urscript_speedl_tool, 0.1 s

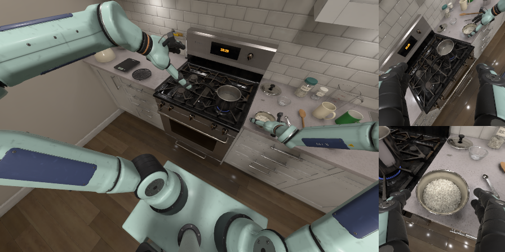R 488 643 485, 19 63 76, 97 0 -24, 147, tips 0 -85 177, 15 84 178, -15 84 178. L -24 292 518, 62 64 46, 23 42 -88, 152, tips 0 92 177, 15 -91 178, -15 -91 178. Camera 706, 0 82 58, 100 0 0

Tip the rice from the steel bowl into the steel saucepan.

speedl(in_tool([0.002, -0.003, 0.079, 0.00, 0.00, 0.00]), a=5) # right
rq_move(20) # right
set_thumb([0.000, 0.000, 0.000]) # right
set_index([0.000, -0.010, 0.003]) # right
set_middle([0.000, -0.010, 0.003]) # right
speedl(in_tool([0.000, 0.000, 0.000, 0.00, 0.00, 0.00]), a=5) # left
rq_move(0) # left
set_thumb([0.000, 0.000, 0.000]) # left
set_index([0.000, 0.000, 0.000]) # left
set_middle([0.000, 0.000, 0.000]) # left
